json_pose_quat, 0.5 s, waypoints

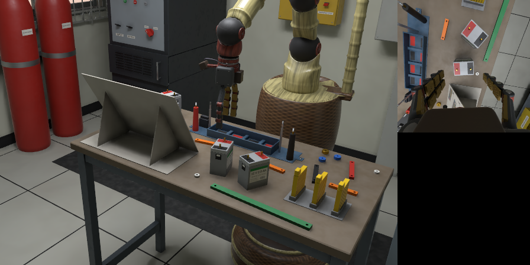R 671 -83 195, 1 -1 -100, 99 13 0, 102. Base. Camera 1799 413 713, -80 -42 -42, -47 88 2
{"arm": {"position": [0.671, -0.083, 0.195], "rotation": [0.005, 0.659, 0.752, -0.001], "gripper": 0.102}, "base": [0.000, 0.000, 0.000]}

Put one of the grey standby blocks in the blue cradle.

{"arm": {"position": [0.671, -0.085, 0.106], "rotation": [0.002, 0.659, 0.752, -0.005]}}
